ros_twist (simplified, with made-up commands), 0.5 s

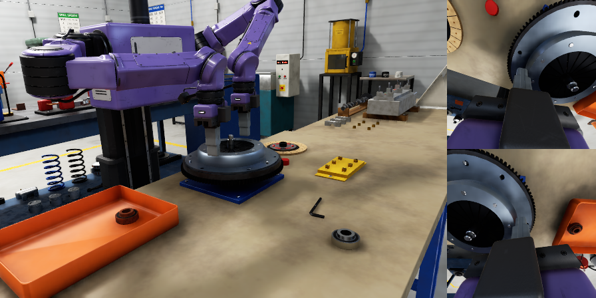R 433 -97 127, 0 0 -100, 27 -96 0, 0. L 374 112 127, 0 0 -100, 27 -96 1, 0. Base. Camera 983 -679 361, -64 72 -28, 76 65 -5

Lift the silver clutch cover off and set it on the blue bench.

right_twist: {linear: {x: -0.004, y: 0.013, z: -0.040}, angular: {x: 0.00, y: 0.00, z: 0.00}}
right_gripper: {position: 0.000}
left_twist: {linear: {x: 0.005, y: -0.014, z: -0.040}, angular: {x: 0.00, y: 0.00, z: 0.00}}
left_gripper: {position: 0.000}
cmd_vel: {linear: {x: 0.000, y: 0.000}, angular: {z: 0.000}}
